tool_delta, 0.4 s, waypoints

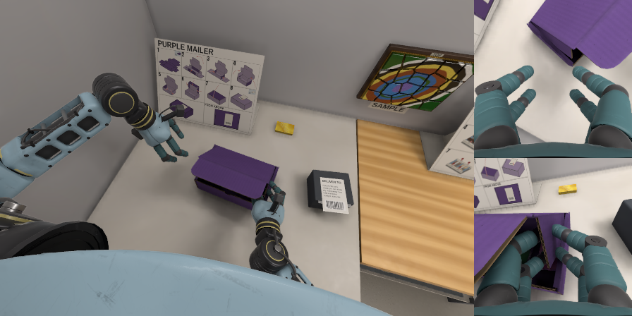R 93 587 248, 11 40 91, 97 17 -19, 0, tips 19 -8 130, 19 5 129, -19 9 131, -19 -4 131. L -173 493 337, 29 95 10, 31 0 -95, 49, tips 18 33 131, 19 -33 131, -19 -33 131, -19 33 131. Base. Head 13 59. Camera 1515, 0 86 52, 100 0 0

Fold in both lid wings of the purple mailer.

R496501502500498500500t500528482i500468478m500459468r500539462 L587569514497480553500t500500500i500500500m500500500r500500500 B500500500
